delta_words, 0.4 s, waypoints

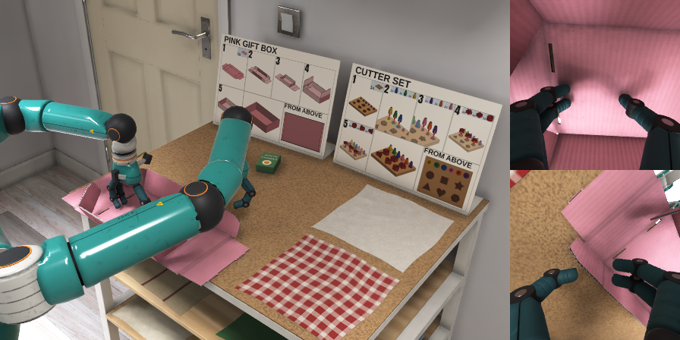R -73 824 1148, -15 99 -3, -96 -15 -23, 44, tips 0 -31 130, 12 30 130, -12 29 130. L -319 879 1225, -1 100 1, 77 1 -64, 69, tips 0 43 144, 12 -43 145, -12 -43 145. Base. Camera 897, 0 53 85, 100 0 0

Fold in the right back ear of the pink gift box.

R right 2 down 27 ccw 5t500499500i500500500m500500500 L down 14 tipaway 0 open 5t500505500i500500500m500499502 B500500500
